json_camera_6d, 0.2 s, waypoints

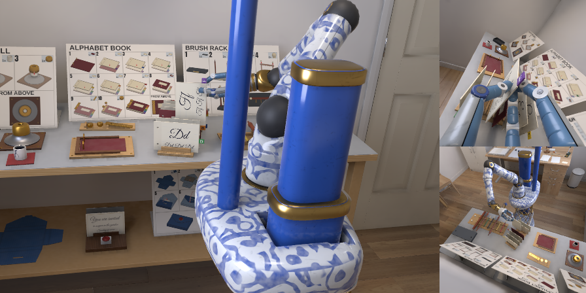R -56 -191 1551, -99 12 11, 5 -41 91, 0, tips 0 -9 146, 5 3 146, -5 3 146. Base. Camera 1476, 6 -91 -41
{"arm": {"position": [-0.056, -0.191, 1.551], "rotation": [-0.154, -0.904, -0.399, 0.047, -0.411, 0.911], "gripper": 0.000, "thumb": [0.000, -0.009, 0.146], "index": [0.005, 0.003, 0.146], "middle": [-0.005, 0.003, 0.146]}, "base": [0.000, 0.000, 0.000]}

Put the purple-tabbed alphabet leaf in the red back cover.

{"arm": {"position": [-0.068, -0.238, 1.538], "rotation": [-0.179, -0.923, -0.341, 0.071, -0.357, 0.931], "gripper": 0.027, "thumb": [0.000, 0.013, 0.131], "index": [-0.023, -0.013, 0.121], "middle": [0.021, -0.013, 0.122]}, "base": [0.000, 0.000, 0.000]}
